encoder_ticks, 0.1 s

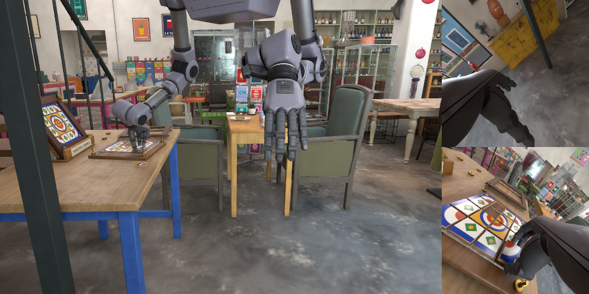R joints -29 16 91 -6 -101 153, 72 -460 827, -11 -7 -99, -85 -51 13, 43, tips 15 17 124, 23 75 125, 5 76 125, -12 43 56, -28 40 50. L joints -33 -1 133 -19 -67 32, 280 320 1005, 0 0 -100, -86 -50 0, 96, tips 15 12 123, 26 -105 124, 5 -106 125, -16 -106 122, -40 -102 103. Torso joints 641. Base. Camera 783 589 1162, -75 -61 -27, -63 78 -1
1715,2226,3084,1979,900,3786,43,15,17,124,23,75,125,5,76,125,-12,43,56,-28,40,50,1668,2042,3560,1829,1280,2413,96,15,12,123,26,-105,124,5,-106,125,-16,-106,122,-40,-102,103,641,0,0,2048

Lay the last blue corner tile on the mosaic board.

1719,2225,3072,1978,908,3785,29,15,24,123,23,71,124,5,72,124,-12,43,56,-27,40,51,1668,2042,3560,1829,1280,2413,96,15,12,123,26,-105,124,5,-106,125,-16,-106,122,-40,-102,103,640,0,0,2048
